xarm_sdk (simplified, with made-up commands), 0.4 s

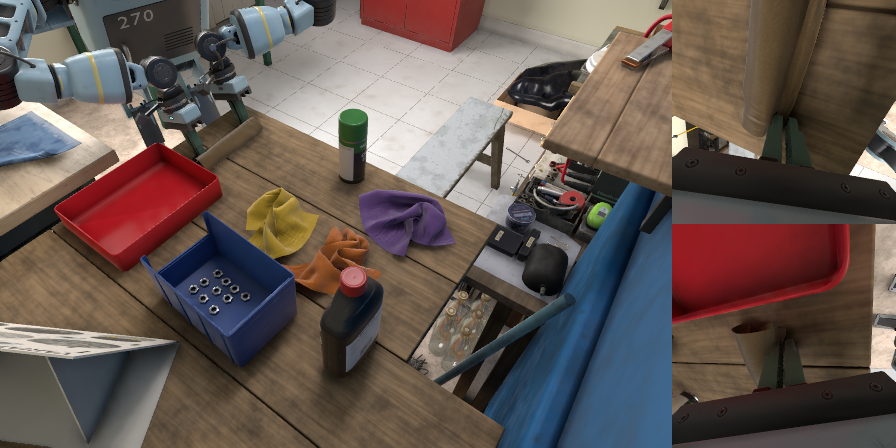R 460 -80 17, 33 10 -94, -90 -27 -34, 5. L 414 72 17, 33 10 -94, -90 -28 -35, 6. Base. Camera 1390 -309 750, -54 38 -75, 58 81 -1
right.set_servo_cartesian([460.0, -79.7, 17.1, -159.8, 0.1, -73.4])
right.set_gripper_position(35)
left.set_servo_cartesian([414.2, 71.9, 16.5, -159.7, 0.1, -72.7])
left.set_gripper_position(49)
base.move(0.0, 0.0, 0.0)

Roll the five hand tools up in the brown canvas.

right.set_servo_cartesian([454.6, -81.2, 16.7, -159.5, -0.3, -73.4])
right.set_gripper_position(112)
left.set_servo_cartesian([409.4, 70.3, 15.1, -159.7, 0.1, -72.6])
left.set_gripper_position(103)
base.move(0.0, 0.2, 0.0)
